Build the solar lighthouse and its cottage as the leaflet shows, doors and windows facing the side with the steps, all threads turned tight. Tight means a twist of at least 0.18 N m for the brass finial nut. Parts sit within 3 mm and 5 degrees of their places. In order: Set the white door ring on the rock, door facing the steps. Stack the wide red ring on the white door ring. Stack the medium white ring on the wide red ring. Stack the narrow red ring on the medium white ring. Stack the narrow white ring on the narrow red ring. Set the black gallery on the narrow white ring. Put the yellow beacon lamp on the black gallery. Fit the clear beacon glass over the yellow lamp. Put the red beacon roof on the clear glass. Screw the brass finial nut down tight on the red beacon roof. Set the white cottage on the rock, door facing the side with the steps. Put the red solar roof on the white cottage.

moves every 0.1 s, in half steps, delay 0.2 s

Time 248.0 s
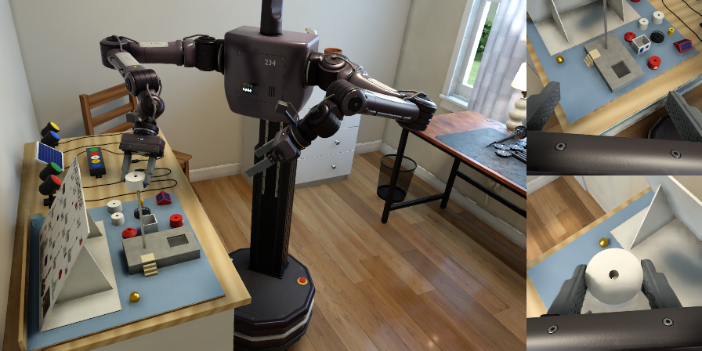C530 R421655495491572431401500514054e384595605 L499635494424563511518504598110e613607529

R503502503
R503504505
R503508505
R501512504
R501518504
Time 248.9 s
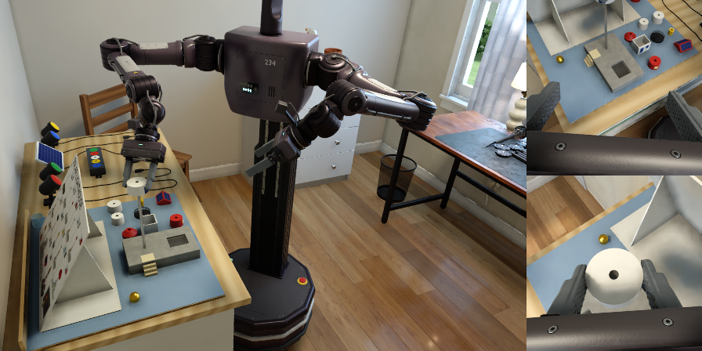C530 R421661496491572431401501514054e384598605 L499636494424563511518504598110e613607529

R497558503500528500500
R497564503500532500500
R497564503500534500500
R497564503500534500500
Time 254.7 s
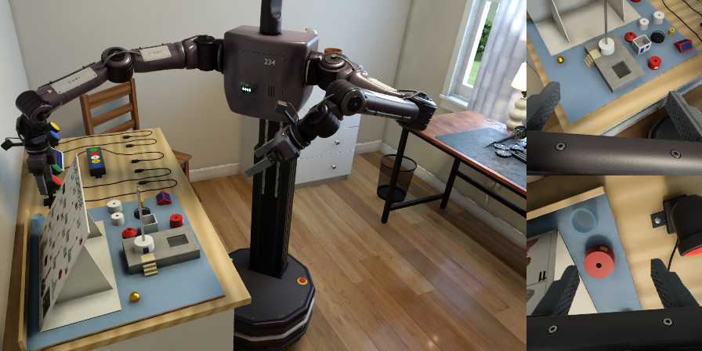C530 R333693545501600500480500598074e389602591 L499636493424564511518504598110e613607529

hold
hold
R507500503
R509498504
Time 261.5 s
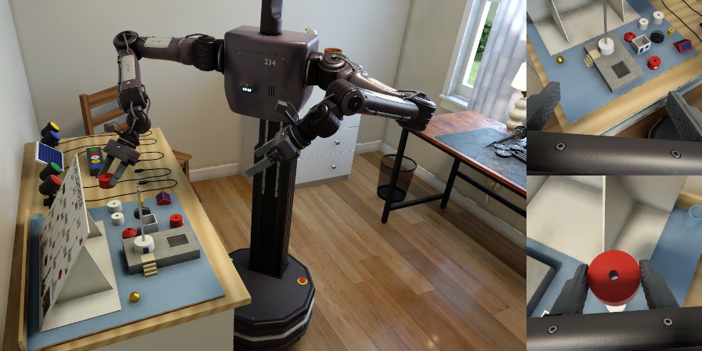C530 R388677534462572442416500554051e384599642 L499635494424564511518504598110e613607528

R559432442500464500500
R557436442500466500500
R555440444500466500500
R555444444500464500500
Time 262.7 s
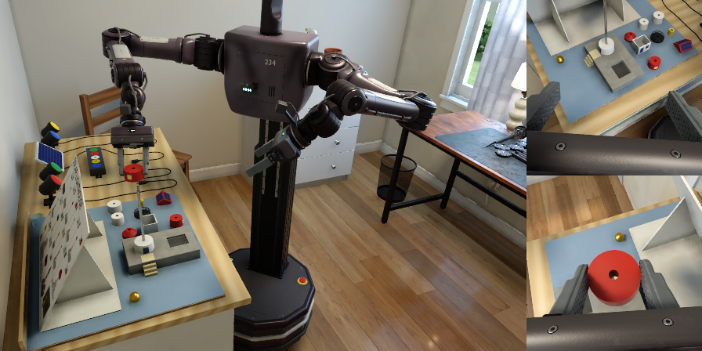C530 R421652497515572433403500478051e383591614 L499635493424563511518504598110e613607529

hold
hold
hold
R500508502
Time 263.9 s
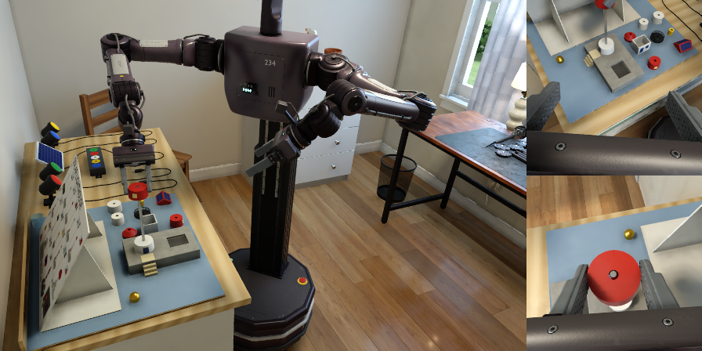C530 R422667496522572434405500468051e383596611 L499635494424563511518504598110e613608529

R503580505500466500500
R503580505500466500500
R503580503500466500500e516524453
R503580505500466500500e520524444
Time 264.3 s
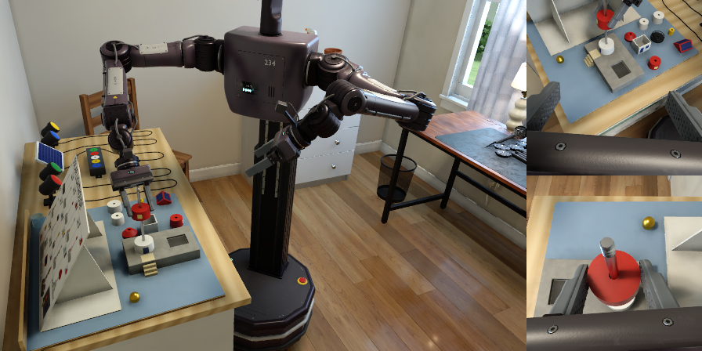C530 R423685496539572443417500444051e384601604 L499636494424564511518504598110e613608529

R503576505498470500500
R501558504500482500500
R501534504500494500500
R501512504
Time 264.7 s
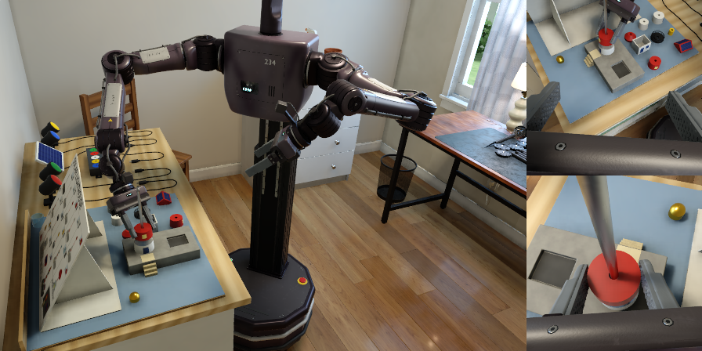C530 R423701497550572452431500428051e388607595 L499636493424564511518504598110e613607529

hold
hold
hold
R501500504500500500520
hold
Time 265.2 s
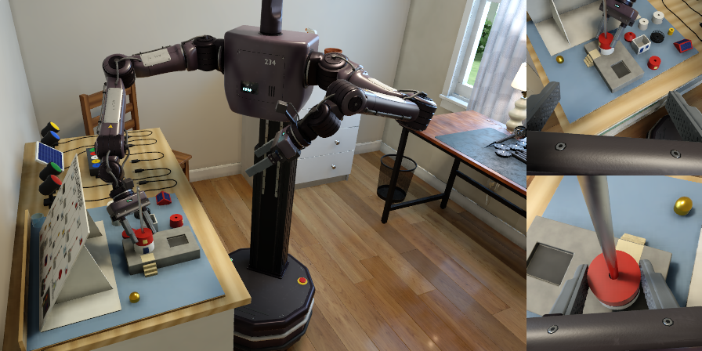C530 R423703497550572452431500428051e388608594 L499635494424563511518504598110e613607529

hold
hold
R500496500
hold
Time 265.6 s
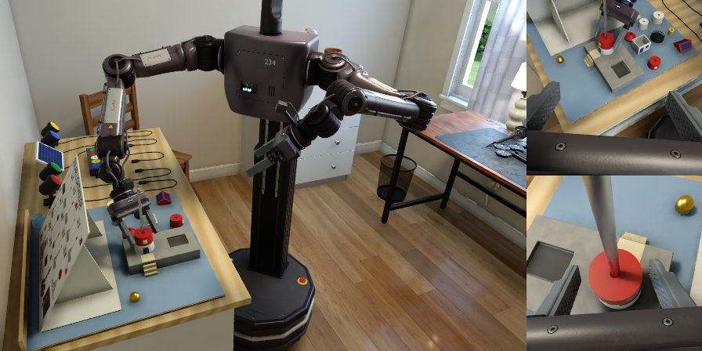C530 R423703497550572452431500428071e388608594 L499635494424563511518504598110e613607529

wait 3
R482492519
R466488539
R463488562
R472494582500498500500
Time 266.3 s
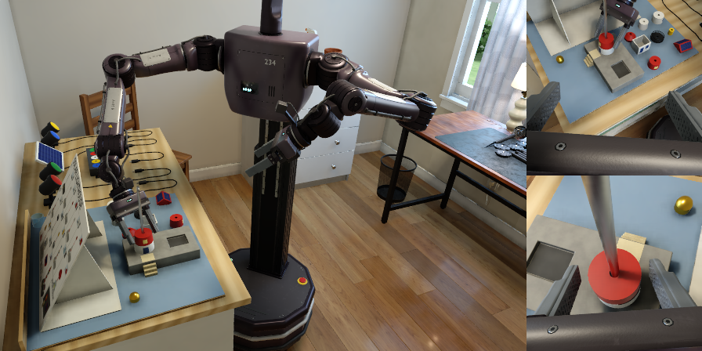C530 R420702499550572452431500428071e387607598 L499636493423563511518504598110e613607529

R489502595
R504510600500498500500
R507514601502496500500
R498512599
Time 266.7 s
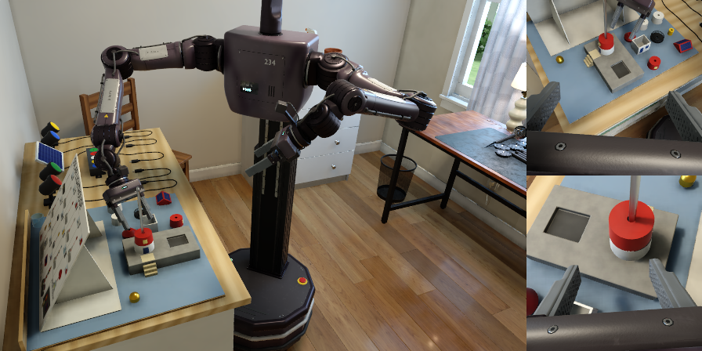C530 R416702517550572452431499427071e383604615 L499635494424563511518504598110e613607529

R476508594500496500500
R454502586
R433496575500496498500
R422494563500496498500
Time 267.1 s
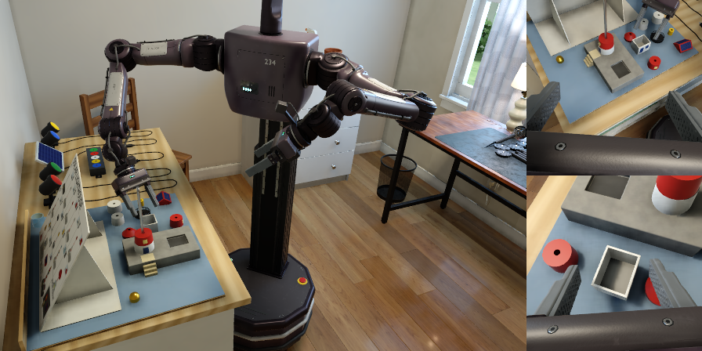C530 R413704538551572454433500426071e382602631 L499635494424563511518504598110e613607529

R414492554500496500500
R413492549
R416492546502496500500
R421494541
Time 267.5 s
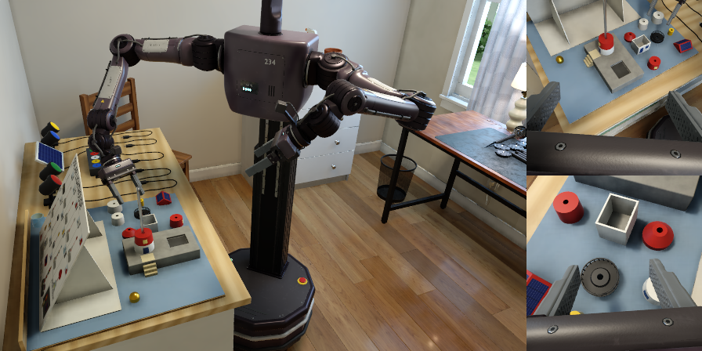C530 R395703552553572454435500424071e383601638 L499635494424564511518504598110e613607528

R437504531500498500500
R458514522500498502500
R480512511500498502500
hold
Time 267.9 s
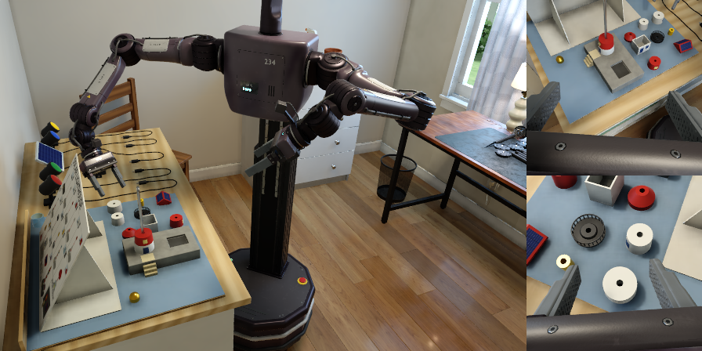C530 R380704560554572456437500423071e383601637 L499635494424564511518504598110e613607529

R502498502
hold
R504500501
R511516495
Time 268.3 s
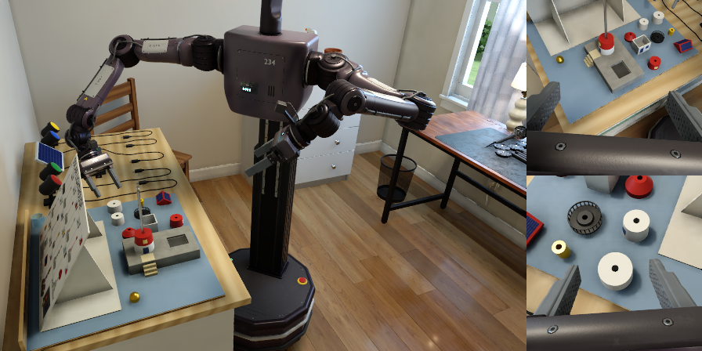C530 R378705560554572456437500422071e383602636 L499635494424564511518504598110e613607529

R516536490
R518548488
R516550488
R514542491
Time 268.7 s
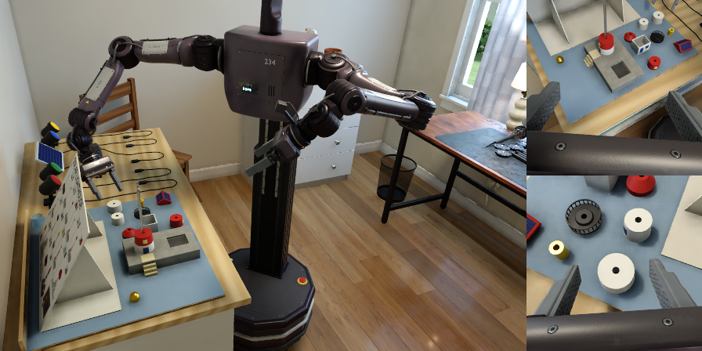C530 R380710559554572457437500422071e383604632 L499635494424564511518504598110e613607529

R511530495
R506514499
R502504502
hold
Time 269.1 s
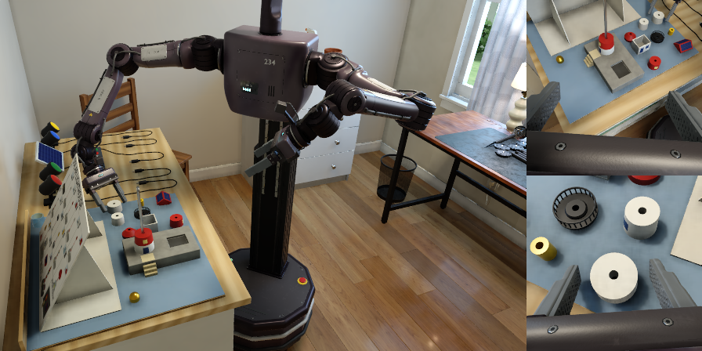C530 R382719557554572457437500422071e383608627 L499635494424564511518504598110e613607529

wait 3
R502498502500500500460
R502498502500500500460
R502498502500500500460
hold
hold
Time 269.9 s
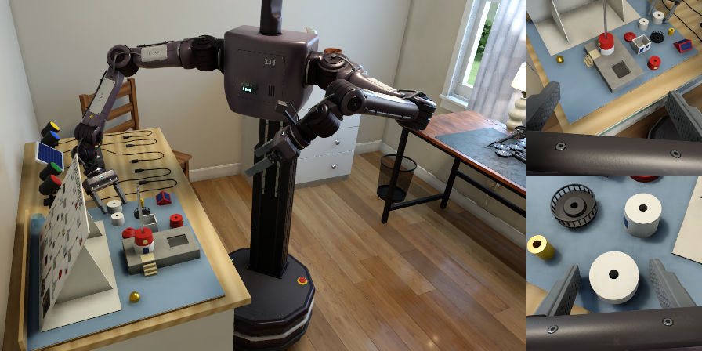C530 R382719557554572456437500422071e383608627 L499635494424564511518504598110e613607529

R502498502500500500460
R502498502500500500490
R502498502500500500490
R502498502500500500490
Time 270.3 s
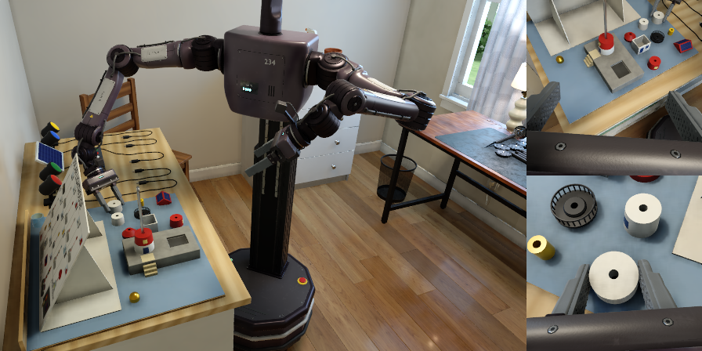C530 R382719557554572456437500422048e383608627 L499635494424564511518504598110e613607529

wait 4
R500474500
R502446500
R506426492500508500500
R516414482500516500500
R527412465500524500500
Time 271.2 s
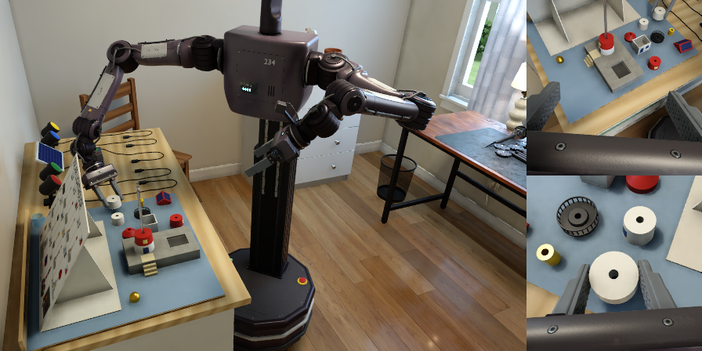C530 R383710556553572455435500424048e383604633 L499636494424564511518504598110e613607529

R536418449498528500500
R542424439498528500500
R543426437500528500500
R543426437500530498500
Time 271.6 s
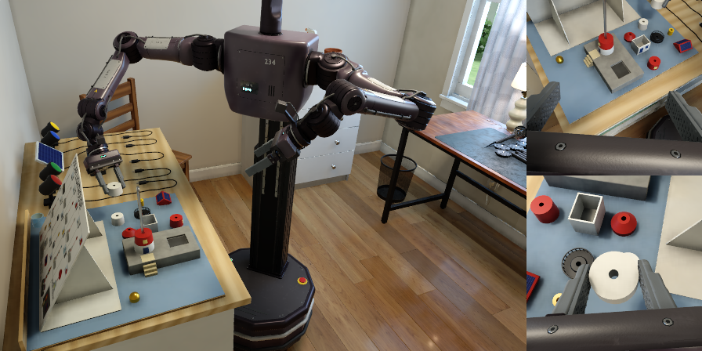C530 R389692546543572445421500438048e385600645 L499635494424564511518504598110e613607529

R544426439498530498500
R544428439498532500500
R542428439500534500500
R542430439500534500500
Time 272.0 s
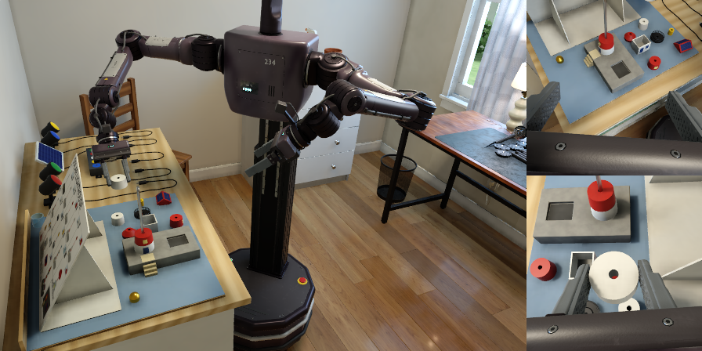C530 R398676532529572437409500458048e385599647 L499635494424564511518504598110e613607528

R542432439500534500500
R540436440500534500500
R538438442500536500500e488482427 Le497502497
R539444446500536500500
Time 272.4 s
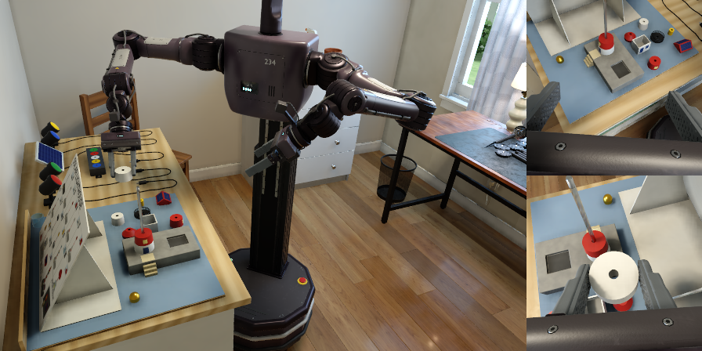C530 R407662518512572431401500483048e383598638 L499635494424564511518504598110e613607528

R537450446498536500500
R536462451500536500500
R533472454500536500500
R530490458500536500500
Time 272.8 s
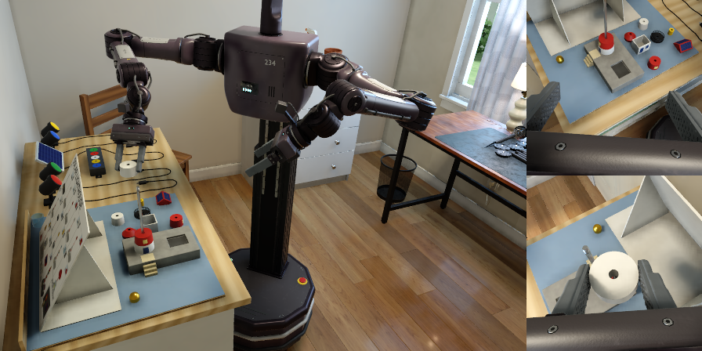C530 R414651505493572431401500510048e382592619 L499635494424564511518504598110e613607529

R527504463500536500500
R521520475500532500500
R513528487500524500500e527494430
R505520497500514500500e516500463
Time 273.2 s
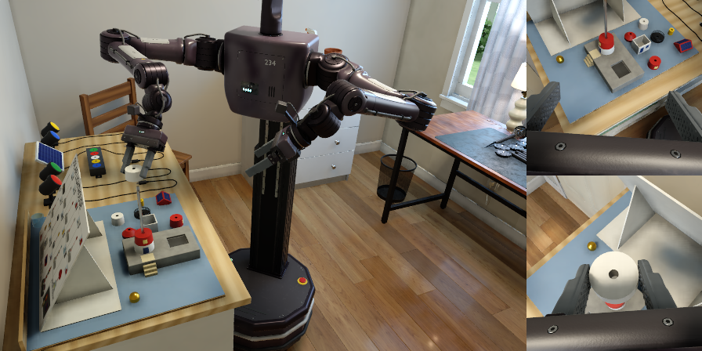C530 R420652497475572435407500536048e387589597 L499636493424563511518504598110e613607529

Re506504488
hold
hold
hold
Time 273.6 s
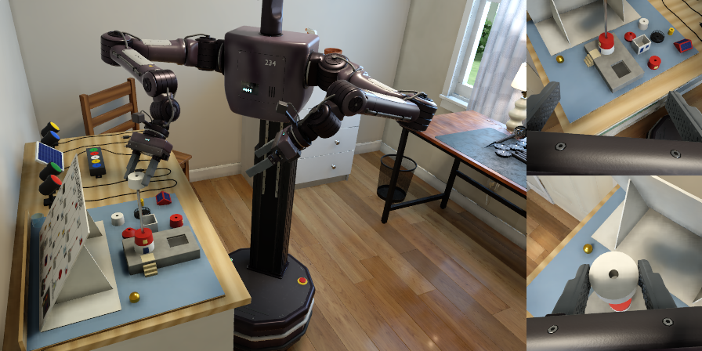C530 R421655496471572437409499541048e389589592 L499636494424563511518504598110e613607529

hold
R500500500
R498500500
hold
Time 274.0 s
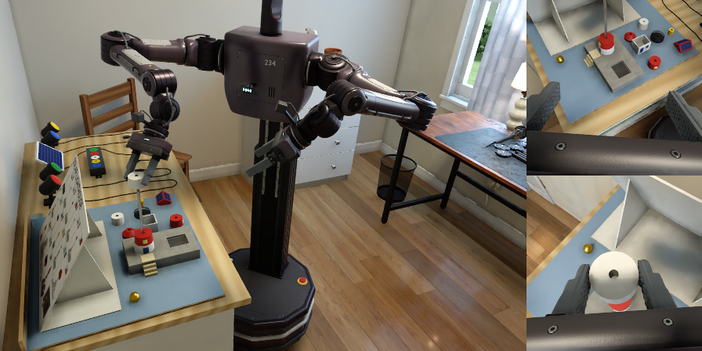C530 R421655496471572437409500541048e389589592 L499636494424563511518504598110e613607529

hold
hold
R501502506
R501506506
R499510504
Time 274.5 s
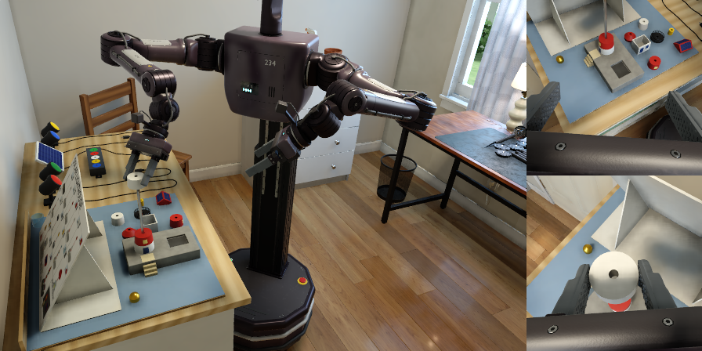C530 R420655496471572437409500541048e389589592 L499635494424563511518504598110e613607529

R499512504
R501516504
R501522504
R498530502
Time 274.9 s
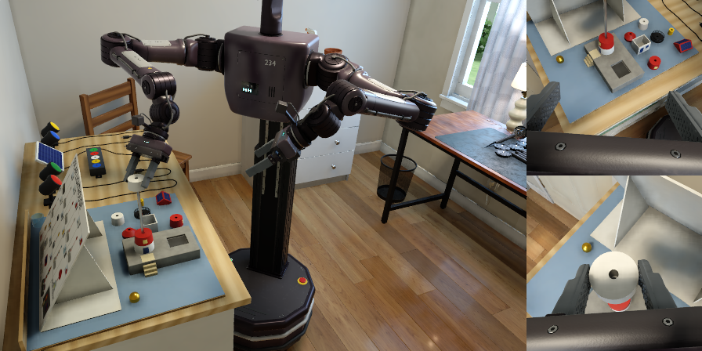C530 R421657496471572437409500541048e389591593 L499636494424563511518504598110e613607529

R498536502500504498500
R499554504500514498500e512518471
R499572504500524500500
R497570505500530502500
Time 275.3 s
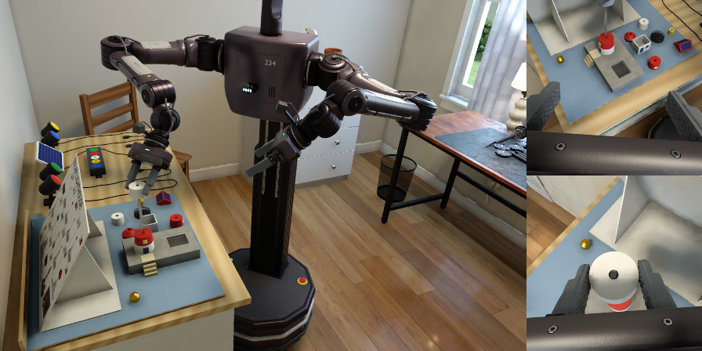C530 R420665496470572437410501543048e390594590 L499635494424563511518504598110e613607529

R497556505500534500500
R497544505500536500500
R497538505500536500500
R499534504500536500500
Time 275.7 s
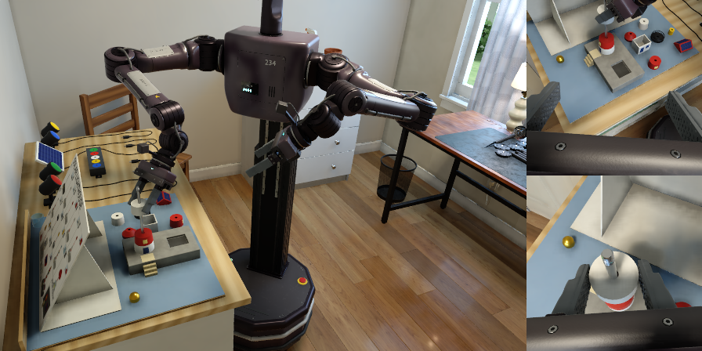C530 R420679496456572446423500563048e397602578 L500636493424563511518504598110e613607529

R499532504500534500500e554520449
R499532504500534500500e558506448
R499528504498536500500e559506452
R499526506500536500500e567496452
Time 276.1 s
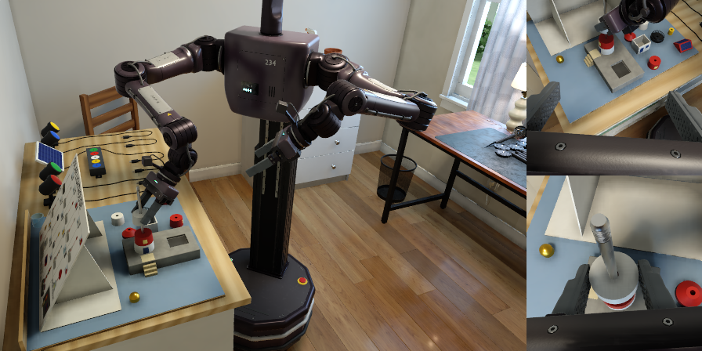C530 R420687497444572460442500581048e409606566 L499635493424563511518504598110e613607529

R499526506500534500500e567484454
R499524504498520500500e552486468
R499522504
R497512503
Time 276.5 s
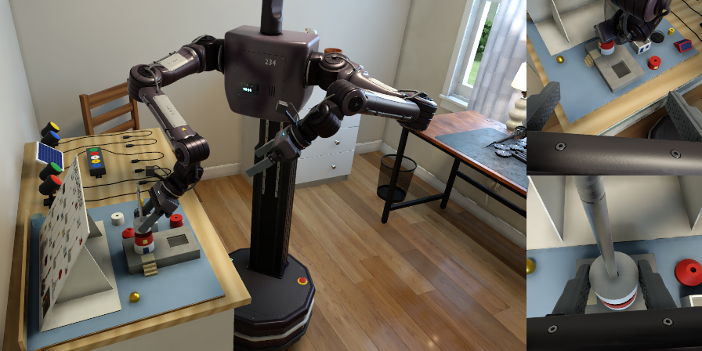C530 R420694497435572475464500593048e421605557 L500636493424563511518504598110e613607529

hold
hold
hold
R500500502500500500520
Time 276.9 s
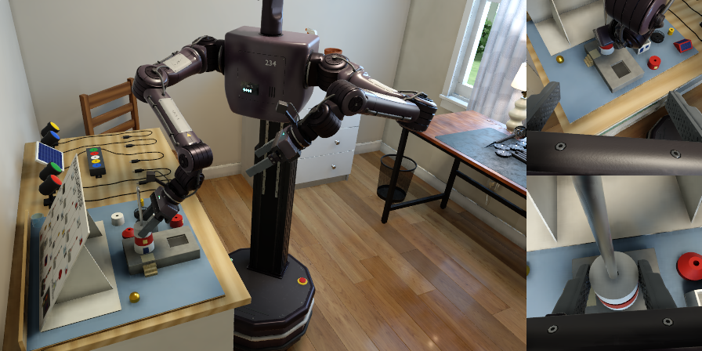C530 R419696497435572475465500594048e422605557 L499635494424563511518504598110e613607529

hold
hold
R499500504
hold
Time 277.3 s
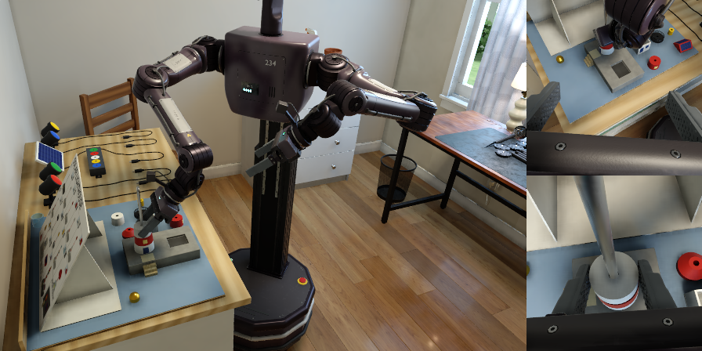C530 R419696497435572476465500594048e422605557 L500636494423563511518504598110e613607529

hold
hold
hold
hold
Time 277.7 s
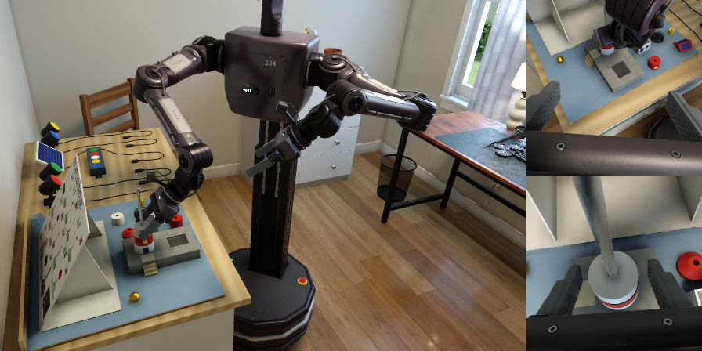C530 R419697497435572475465500594068e422605557 L500636493423563511518504598110e613607529

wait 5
R523492513e518488490
R548486522e531480483
R554484523501490496500e516474490
R547488518504478491500e491476504
R536494514506470488500
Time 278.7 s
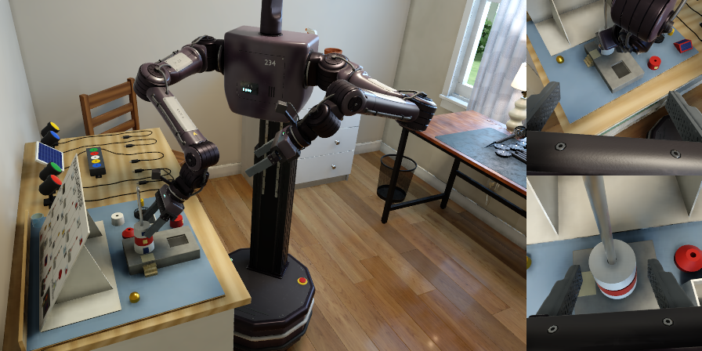C530 R426695500436572475464500593068e425601555 L499636493423563511518504598110e613607529

R525496513508466488500
R521496510508466488500
R523498509508466490500
R523498509508466490500
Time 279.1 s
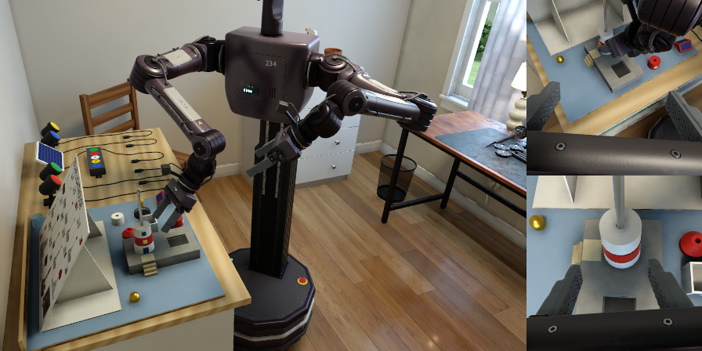C530 R434693502449578465443500582068e417596559 L499635494423563511518504598110e613608528

R521498512510466490500
R519496512510466490500
R519496512510466491500
R520498514513466493500
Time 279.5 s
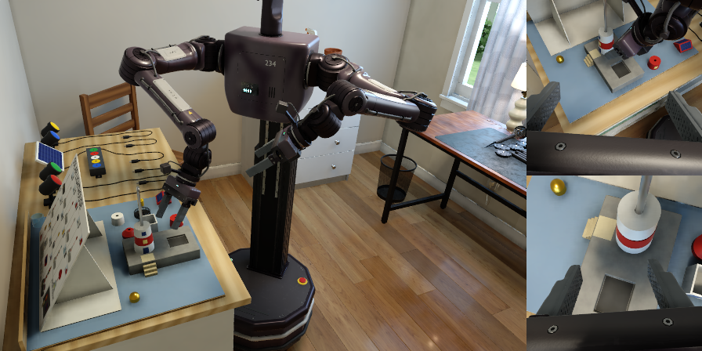C530 R439693504465584459424500565068e409592565 L500636493423563511518504598110e613608529

R522498516513466493500
R525496519513466493500
R529492526513466493500e489482513
R534492540511466495500
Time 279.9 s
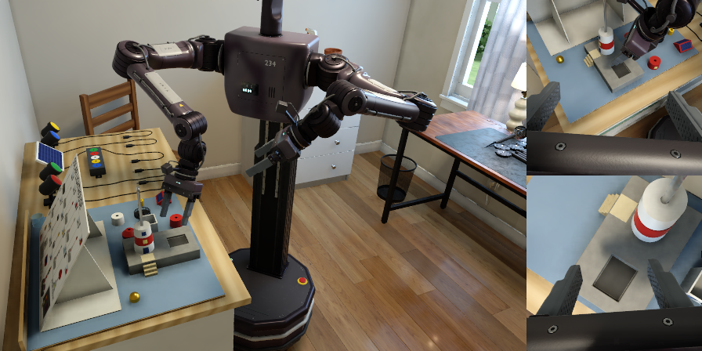C530 R444693506480590460410499543068e404590570 L500636494423563511518504598110e613608529

R538494551511466495500
R528498553514466497500
R513502548514466499500
R502506545514466499500
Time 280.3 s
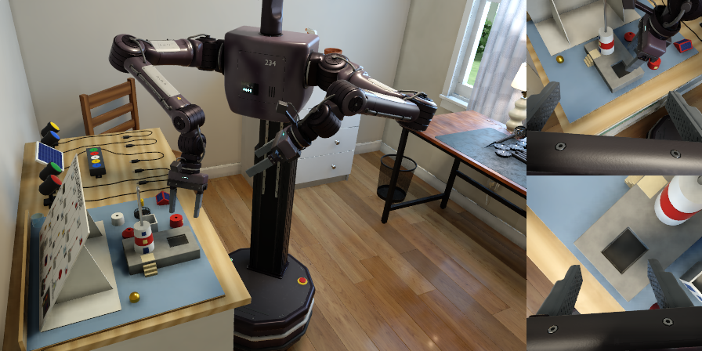C530 R452692515494593465402500518068e402586573 L500636494423563511518504598110e613607529

R500508543514466499500
R495510542515466501500
R491512543515466501500
R489512543513466501500e484512518
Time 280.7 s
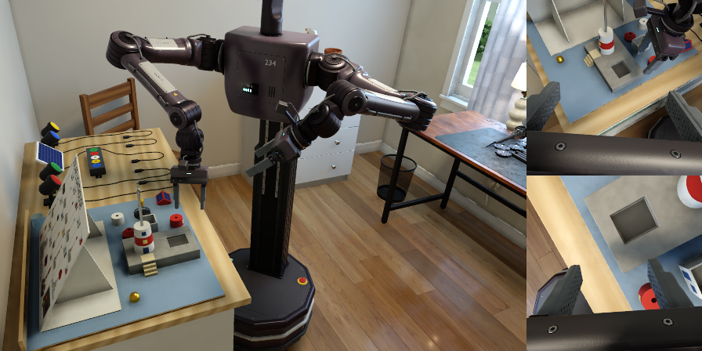C530 R452693524502597475400500492068e399585577 L499636494423563511518504598110e613607529

R487512544513466503500e482524519
R485514542513466505500e488518511
R485514540512466506500e500504500
R484516538512466508500e498504500
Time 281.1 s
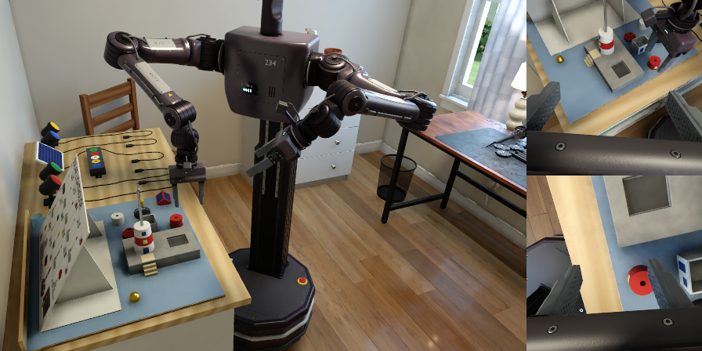C530 R450696533505599486406500466068e395588581 L499635494423563511518504598110e613607529

R484518537512466508500e495520503
R481524533512468508500e498520498
R480524527510470508500e503518493
R487516517505482505500e505514493
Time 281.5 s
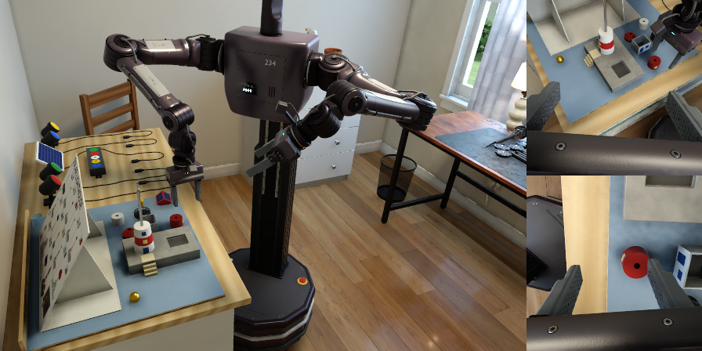C530 R447700541503600496418500443068e395591581 L500636494423563511518504598110e613607529

Re502510498
hold
R500498502500500500500
R498500502500500498500
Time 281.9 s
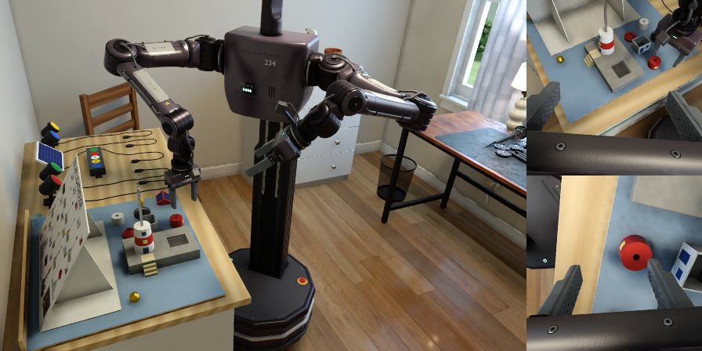C530 R445703544500600500425500434068e395593581 L499636494424563511518504598110e613607529

R491508498492500492500
R486516493482500486500e465524553
R486514491477500481500e458532575
R488510491476500477500e461528583
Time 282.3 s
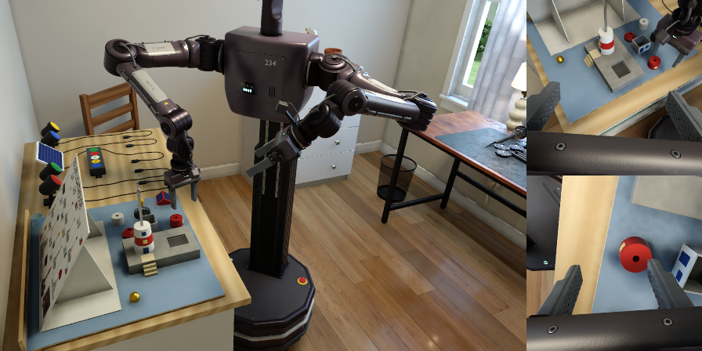C530 R444704543504600496425500434068e391595587 L500636493423563511518504598110e613607529

R486510493474500477500
R483512496474500477500e476526585
R480518502474500477500e482534590
R479522505475502479500
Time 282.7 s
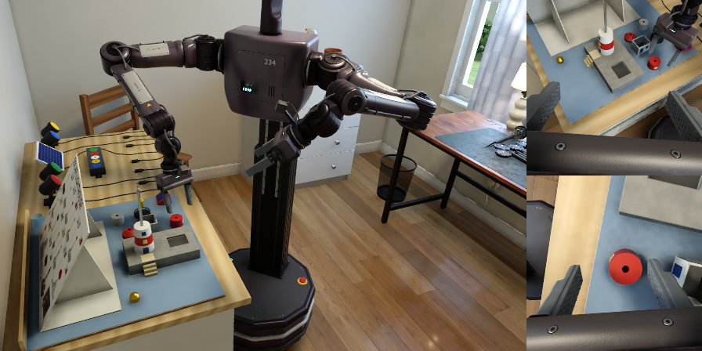C530 R441707541520595478425500434068e384601606 L499635494424563511518504598110e613607529

R488536503482500486500
R501548496490500494500
R508544492
R508532492
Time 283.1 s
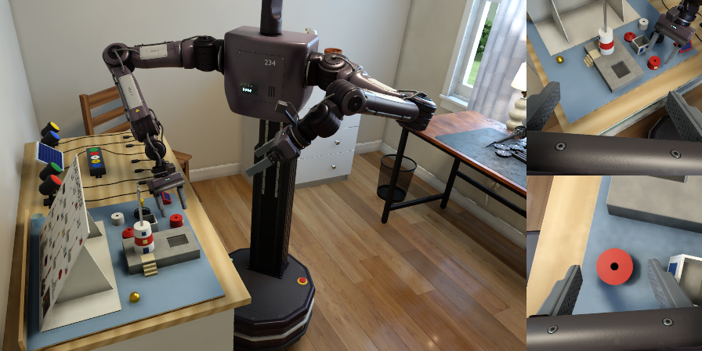C530 R437714541532588464425500434068e383607615 L499635494424564511518504598110e613607528

R505516497
hold
hold
hold
